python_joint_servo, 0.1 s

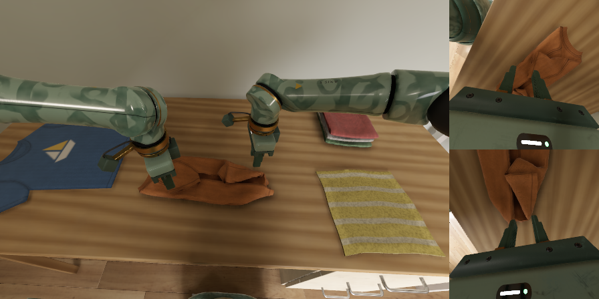R joints 99 20 -106 90 -114 89 -53, 489 -69 919, -1 0 -100, 99 12 -1, 31. L joints 103 43 -105 124 115 -93 46, 388 160 952, -1 -1 -100, 88 47 -1, 34. Torso joints 326. Base. Head 3 50. Camera 148 4 1358, 64 3 -77, 5 -100 0
right.servo_j([1.724, 0.343, -1.851, 1.575, -1.993, 1.550, -0.928])
right.gripper.move(0.031)
left.servo_j([1.793, 0.751, -1.835, 2.160, 2.009, -1.625, 0.809])
left.gripper.move(0.034)
torso.move(0.326)
base.move(0.000, 0.000, 0.000)
head.move(0.054, 0.871)

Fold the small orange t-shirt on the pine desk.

right.servo_j([1.677, 0.227, -1.845, 1.430, -2.000, 1.535, -0.889])
left.servo_j([1.780, 0.812, -1.826, 2.217, 1.998, -1.645, 0.678])
head.move(0.054, 0.873)
